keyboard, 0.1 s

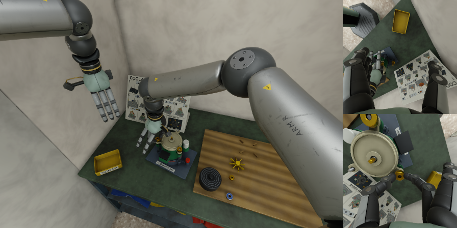R -65 592 427, -1 100 -1, -73 -1 -68, 16, tips 0 -18 144, 23 94 136, 0 16 146, -23 96 135. L -255 394 445, 0 100 -1, -51 0 86, 126, tips 0 76 145, 23 -74 147, 0 -74 147, -23 -74 147. Base. Head -1 45. Camera 1619, 0 71 70, 100 0 0

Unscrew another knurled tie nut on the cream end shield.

R> q12 x15 index 0 -1 1 ring 0 -1 1
